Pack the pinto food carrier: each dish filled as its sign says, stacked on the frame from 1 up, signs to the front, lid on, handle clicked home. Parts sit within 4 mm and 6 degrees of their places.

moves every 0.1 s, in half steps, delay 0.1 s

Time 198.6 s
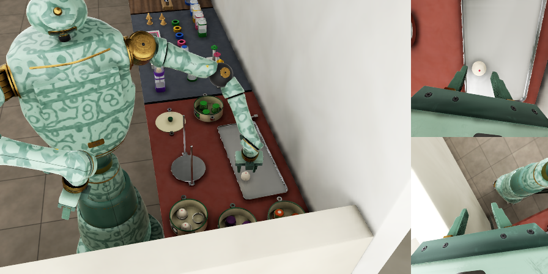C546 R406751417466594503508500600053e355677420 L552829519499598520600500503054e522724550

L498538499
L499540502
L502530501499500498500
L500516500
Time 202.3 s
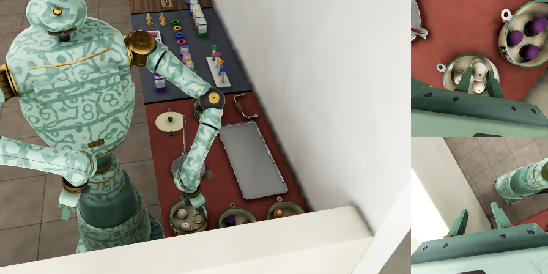C546 R406751417466594503508500600053e355677420 L501822466518598510549500413033e513728517

hold
hold
L498516501
L497534503
L497544503
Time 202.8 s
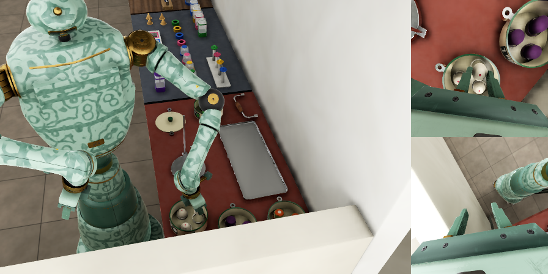C546 R406751417466594503508500600053e355677420 L500825466517598510549500413033e513728517

L498546501
L498540499
L498530499
L500520500
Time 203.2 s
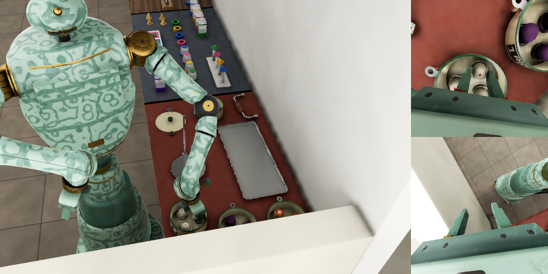C546 R406751417466594503508500600053e355677420 L500834466517598510549500413033e508734515

L500516500
hold
L499502502498502499513
hold
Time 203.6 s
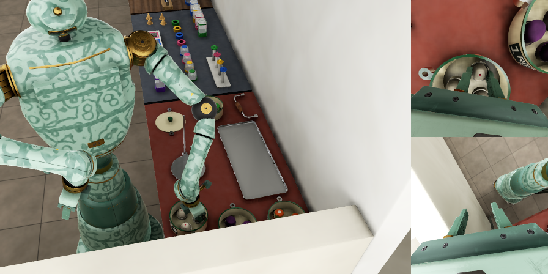C546 R406751417466594503508500600053e355677420 L500837466517598510549500413033e506736514

L499500502500500500500
hold
hold
hold
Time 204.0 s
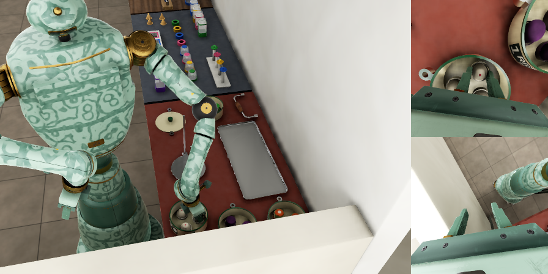C546 R406751417466594503508500600053e355677420 L500837466517598510549500413043e507736515

hold
hold
L498476499500500500508
L498448501
L499420502
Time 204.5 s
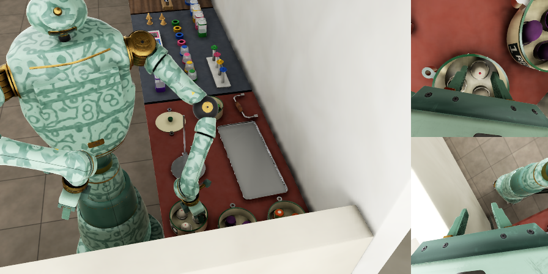C546 R406751416466594503508500600053e355677420 L500834466517598509549500413054e507735515

L499402502
L500392500
L500388500
L499388502
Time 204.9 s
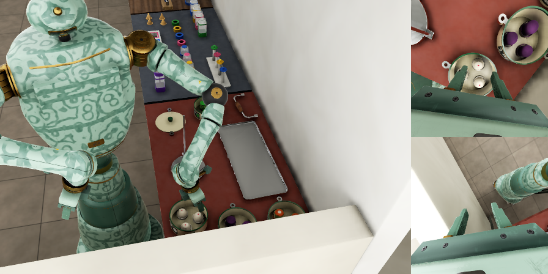C546 R406751417466594503508500600053e355677420 L500813466518598509549499413054e516724518

L499390502
L500396500
L500406500
L500432500
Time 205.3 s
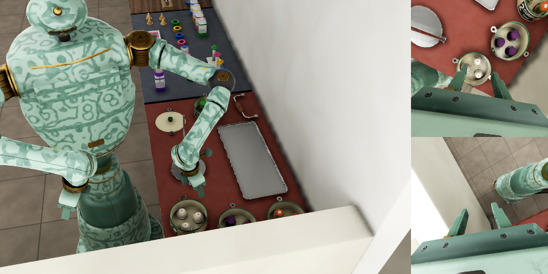C546 R406751417466594503508500600053e355677420 L500790466518598509548499413054e521711521

L502458501
L500480500
hold
hold
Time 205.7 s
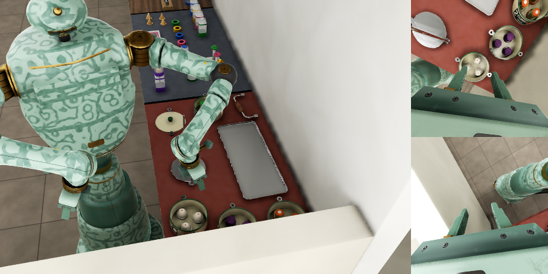C546 R406751417466594503508500600053e355677420 L500782466518598510549500413054e523705523

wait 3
B500500504
B500500511
B500500519
B500500527
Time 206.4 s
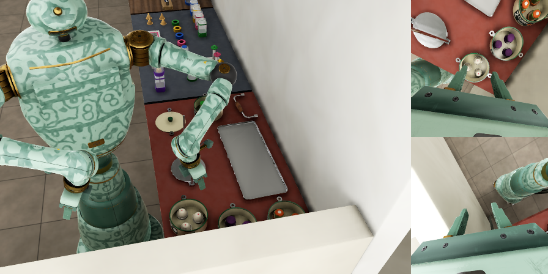C546 R407751417466594502507500600053e356677419 L501782468518598510550500413054e523705524

B500500534
B500500541
B500500548
B500500555
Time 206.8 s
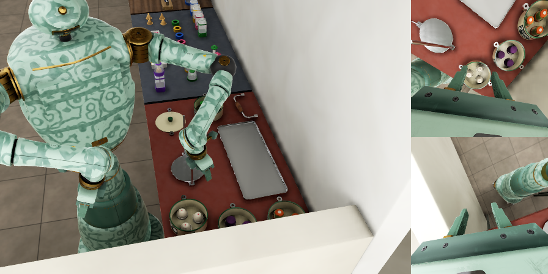C546 R418751419466594499497500600053e367677416 L506782479517598512558500419054e522705537

B500500561
L499498502 B500500566
B500500570
B500500574
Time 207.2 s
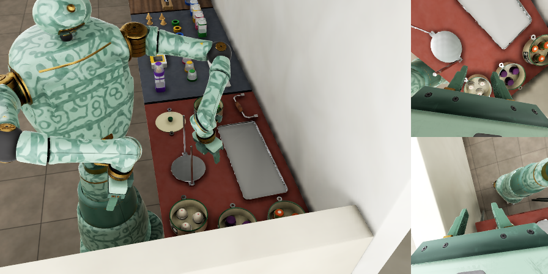C546 R437751425467594493479500598053e388677414 L513782500514598514572500430054e519705560

B500500578
B500500581
B500500583
B500500584
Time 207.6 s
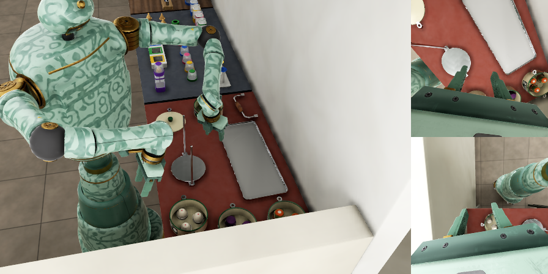C546 R460751439469594486457500590053e414677416 L517782529510598517586500448054e508705589

B500500585
B500500584
B500500583
B500500581
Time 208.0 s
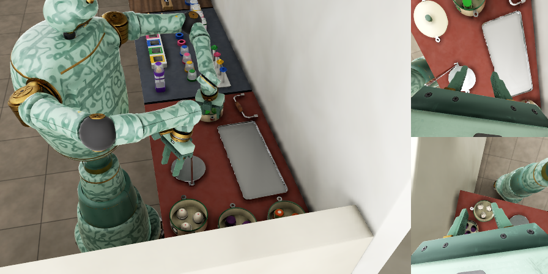C546 R480751459474594478436500577053e442677425 L513782560506598519596500472054e489705616

B500500578
B500501575
B500501571
B500500567
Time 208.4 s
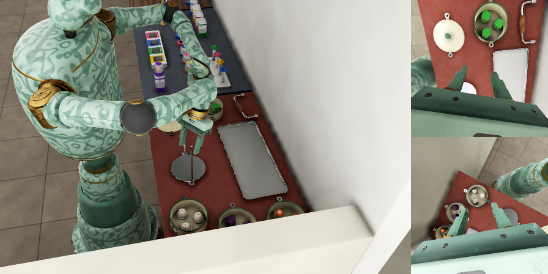C546 R494751481480594473420500560053e465677440 L502782588501598520600500495054e466705637

B500500561
B500500556
B500500549
B500500543
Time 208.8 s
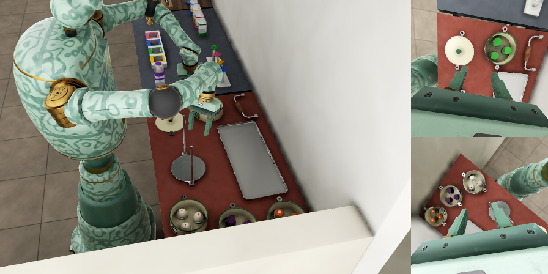C546 R501751502485594469410500544053e480677455 L489782607497598520599500514054e445705649

B500500535
B500500528
B500500520
B500500512
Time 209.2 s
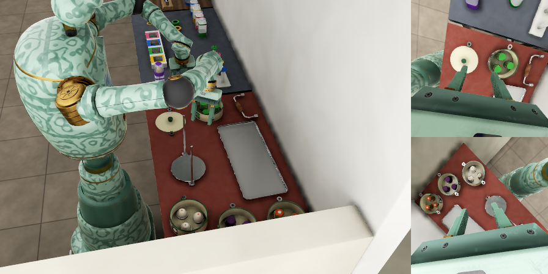C546 R503751514488594468406500533053e487677465 L480782618495598519597500524054e431705654

hold
hold
R501502496500500500477
R502516484502498501500
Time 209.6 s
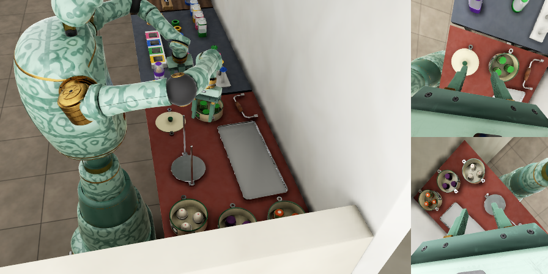C546 R504751516489594468405500531053e489677467 L478782620495598519596500526054e428705655

R506534469502496499500
R513556450505492497500
R519570437509488498500
R518578430511486499500
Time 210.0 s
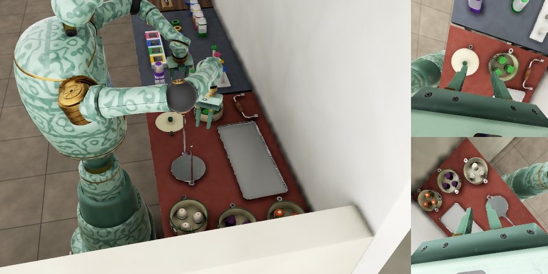C546 R505758510491595469404500529030e489680461 L478782620495598519596500526054e429705655

R519578428511484497500
R519578428511484497500
R518578430511484497500
R520580431513482497500
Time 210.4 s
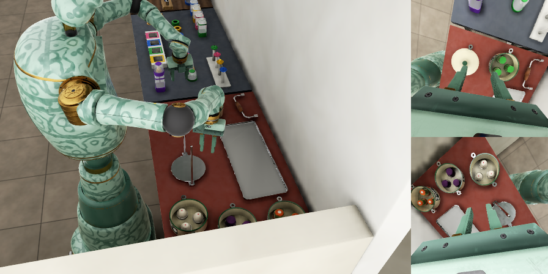C546 R509775495495597476402500517030e487690447 L478782619495598519596500526054e429705655

R520578431513482497500
R518578430513482499500
R518578430513482499500
R518578430513482499500
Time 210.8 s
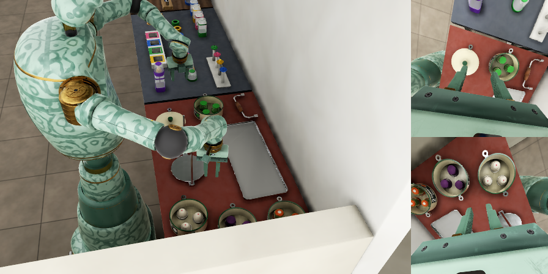C546 R513793480499599485400499504030e482699435 L478782619495598519596500526054e429705655

R518578430513484499500
R518578430513486499500
R518576432511486499500
R517570436508488500500
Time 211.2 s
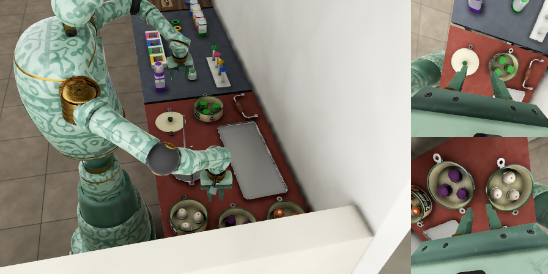C546 R517810465500600494400499492030e477708429 L478782619495598519596500526054e429705655

R515562444506490500500
R511544459506492500500
R507528475
R503512488
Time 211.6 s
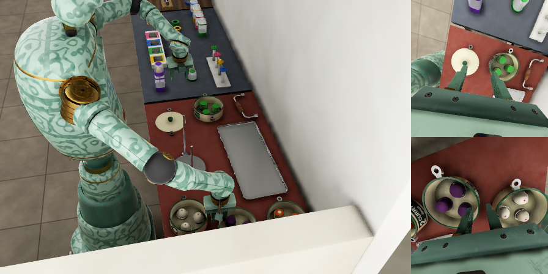C546 R520823452500600499401500484030e474717428 L478782619495598520596500526054e429705655

hold
hold
hold
hold
hold
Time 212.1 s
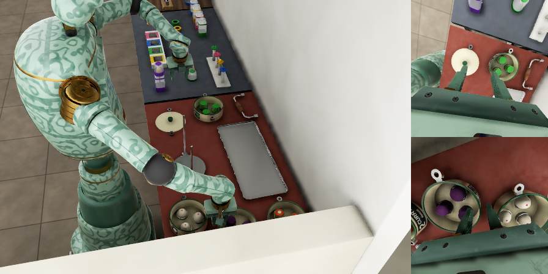C546 R520825451500600500401500484030e474718429 L478782619495598520596500526054e429705655

hold
R501500502
hold
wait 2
R498516499
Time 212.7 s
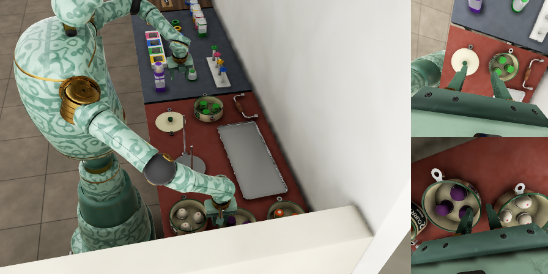C546 R521825451500600500401500484030e474719429 L478782619495598520596500526054e429705655

R498532501
R498544501
R499546502
R499538502501498498500
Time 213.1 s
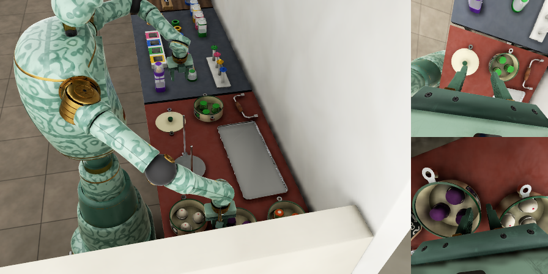C546 R520833451500600500401500484030e474723432 L478782619495598520596500526054e429705655

R498524499
R499512498
hold
hold
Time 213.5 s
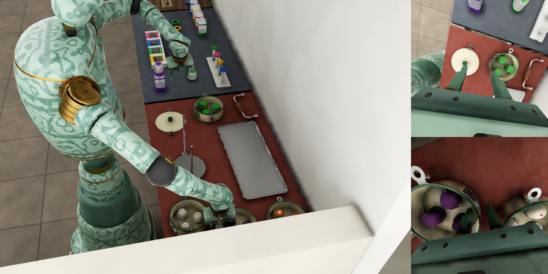C546 R520837451500600500401500483030e474728435 L478782619495598520596500526054e429705655

R499498502500500500470
hold
hold
hold
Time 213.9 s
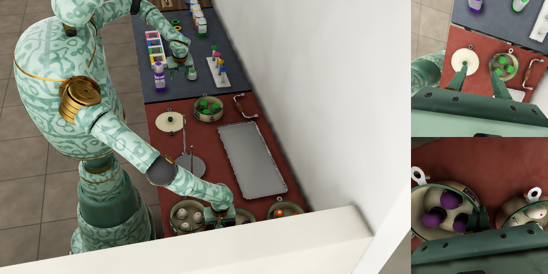C546 R520837452500600500401500483003e474728436 L478782619495598520596500526054e429705655

hold
hold
R500482500
R500464500
R502444501
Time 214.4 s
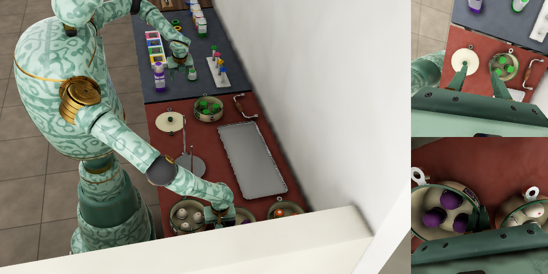C546 R520835452500600500401500483003e474727435 L478782619495598520596500526054e429705655

R498430501
R494422509
R487424519
R480428530
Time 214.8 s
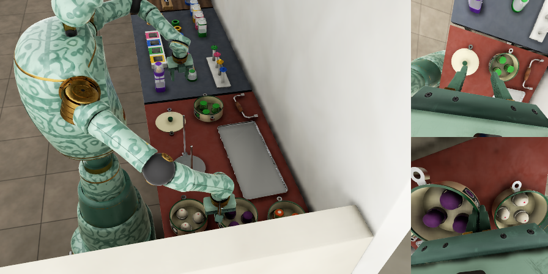C546 R520821453500600500401500483003e474717427 L478782619495598520596500526054e429705655

R476430537
R473434540
R472436542e497462487
R472436544500498500500e500462492
